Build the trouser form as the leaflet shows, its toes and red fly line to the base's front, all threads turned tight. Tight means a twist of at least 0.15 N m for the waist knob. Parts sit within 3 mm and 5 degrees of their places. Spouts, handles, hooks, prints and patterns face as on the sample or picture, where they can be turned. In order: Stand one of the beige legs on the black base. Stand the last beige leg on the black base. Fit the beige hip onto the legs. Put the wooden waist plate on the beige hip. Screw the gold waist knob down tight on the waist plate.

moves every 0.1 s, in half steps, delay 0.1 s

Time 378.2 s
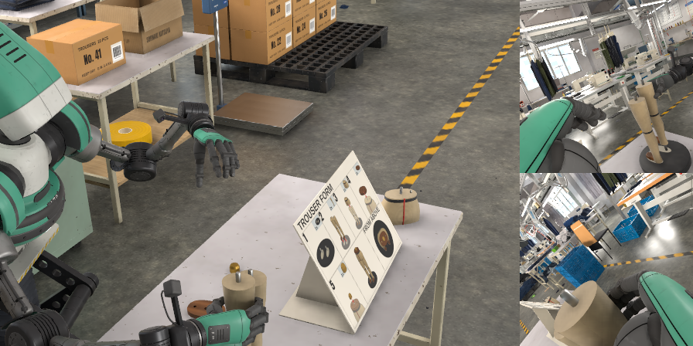C527 R483713532515526595599503484050t514513624i520579625m504578625r487577621l472575609e383730530 L464695628503578438448555566096t515512623i521394624m504394625r487393622l472396602e406726719

R500502500
R498508498
R498510498
R498510498
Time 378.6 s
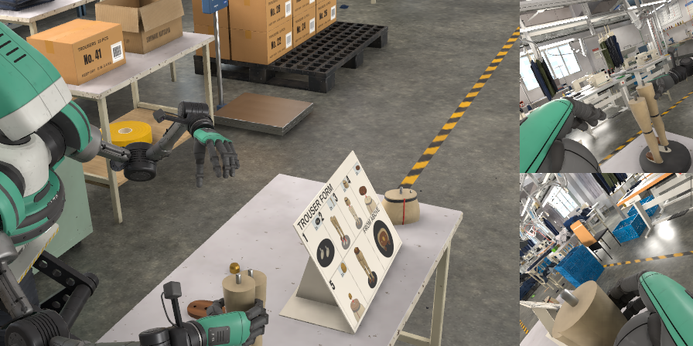C527 R483715532515526595599503484050t514513624i520579625m504578625r487577621l472575609e383730530 L464695628503578438448555566096t515512623i521394624m504394625r487393622l472396602e406726719

R498510500
R498510500
R500510502
R500510500
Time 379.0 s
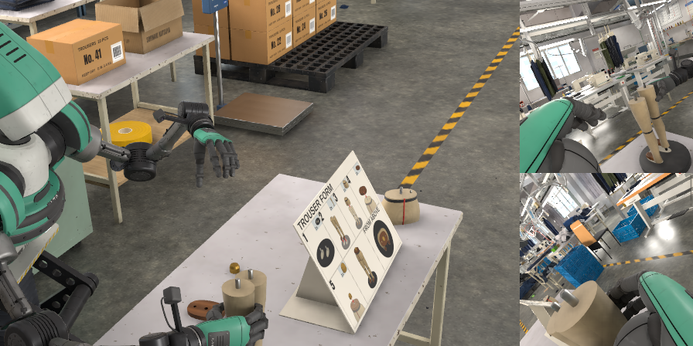C527 R483717532515526595599503484050t514513624i520579625m504578625r487577621l472575609e383731531 L464695628503578438448555566096t515512623i521394624m504394625r487393622l472396602e406726719

R500512500
R500512500
R500510502
R498510500
